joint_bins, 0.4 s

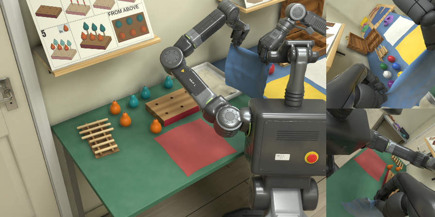R joints 133 20 -74 88 140 -85 -47, 396 33 267, 9 6 -99, -59 81 0, 0, tips 15 43 123, 22 52 126, 6 51 125, -13 47 122, -27 49 109. L joints -46 138 104 94 102 -83 1, 543 141 267, 15 12 -98, -60 80 0, 0, tips 14 -37 124, 21 -50 125, 2 -48 125, -13 -47 122, -28 -49 110. Torso joints 109. Base. Camera -958 439 1083, 78 2 -62, 2 -100 0

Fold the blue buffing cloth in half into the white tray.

124 116 127 106 118 127 113 0 128 128 128 128 128 128 128 128 128 128 128 128 128 128 128 125 130 124 109 124 130 107 0 128 128 128 128 128 128 128 128 128 128 128 128 128 128 128 128 128 128 128
